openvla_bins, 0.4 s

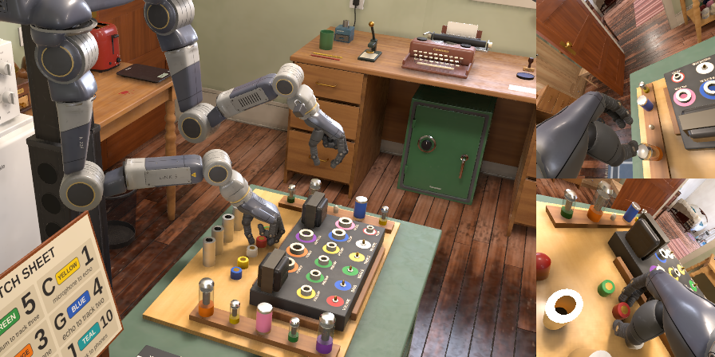R -17 149 1630, -5 89 46, 99 -2 15, 29, tips 15 24 124, 24 68 125, 6 68 125, -10 40 66, -21 39 60. L 149 -45 1718, -7 89 46, -100 -6 -2, 27, tips 15 -26 124, 24 -66 125, 6 -68 125, -10 -40 66, -21 -39 59. Base. Camera 1754, 6 -89 -46

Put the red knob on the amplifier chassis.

129 127 127 128 128 128 18 128 129 128 128 124 128 128 123 128 128 128 128 128 128 128 151 174 145 131 77 101 66 127 128 128 128 127 128 128 128 128 128 128 128 128 128 129 128 128 128
